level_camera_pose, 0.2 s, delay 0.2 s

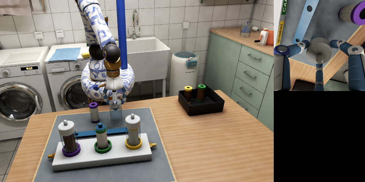R -113 519 847, -1 100 -1, -10 0 99, 54, tips 0 -34 147, 30 18 147, -30 17 147. Base. Camera 1507, -1 47 88, 100 2 0
R472630462499600499490500599054t500500500i500500500m500500500 B500500500

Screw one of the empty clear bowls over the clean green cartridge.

R472629462499600499490500599037t500518493i476485489m523487489
